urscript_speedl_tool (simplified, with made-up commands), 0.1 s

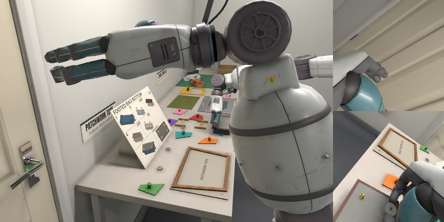R 283 588 1277, -2 100 0, -35 -1 -94, 15, tips 24 33 133, 26 83 135, 9 54 93. L -120 48 420, -73 9 68, 66 -19 73, 119, tips 21 14 152, 30 -130 154, 6 -130 154. Base. Camera 636, 0 36 93, 100 1 0

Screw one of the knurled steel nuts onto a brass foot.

right: speedl(in_tool([0.010, 0.011, 0.005, -0.07, -0.03, -2.16]), a=5)
right: rq_move(224)
right: set_thumb([0.000, 0.000, 0.000])
right: set_index([0.000, 0.000, 0.000])
right: set_middle([0.000, 0.000, 0.000])
left: speedl(in_tool([0.000, 0.000, 0.000, 0.00, 0.00, 0.00]), a=5)
left: rq_move(0)
left: set_thumb([0.000, 0.000, 0.000])
left: set_index([0.000, 0.000, 0.000])
left: set_middle([0.000, 0.000, 0.000])
set_base([0.000, 0.000, 0.00])
